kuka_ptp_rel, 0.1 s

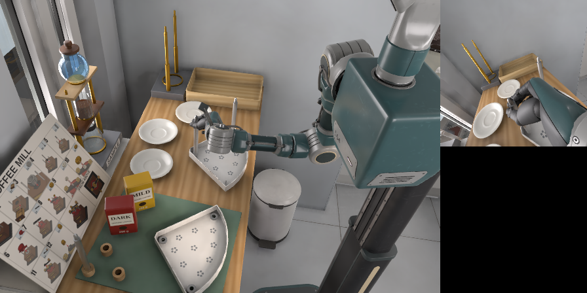R joints -11 12 4 111 -51 -89 146, 395 -431 161, 63 -55 -55, -66 -75 0, 3, tips 16 36 124, 21 50 125, 4 57 125, -13 55 122, -28 52 109. Torso joints 895. Base. Camera 463 564 993, -12 -72 -69, -99 11 5

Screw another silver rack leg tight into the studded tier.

PTP_REL {A1 0.15, A2 -0.21, A3 0.01, A4 -0.15, A5 -0.21, A6 -0.35, A7 0.08}
GRIP(0.0)
SET_index({index_x 0.6, index_y 1.7, index_z 1.5})
SET_ring({ring_x -0.4, ring_y -3.1, ring_z -1.2})
